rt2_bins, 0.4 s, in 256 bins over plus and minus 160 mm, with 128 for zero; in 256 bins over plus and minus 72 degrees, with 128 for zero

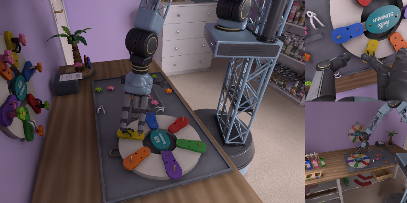R 514 532 92, 9 7 -99, 2 100 8, 27, tips 0 -26 175, 30 120 161, 0 24 178, -30 125 157. Camera 417 1153 579, 5 -82 -57, -100 -6 1

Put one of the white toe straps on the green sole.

0 79 66 126 130 133 150 209 128 128 128 128 127 129 128 128 128 128 128 128
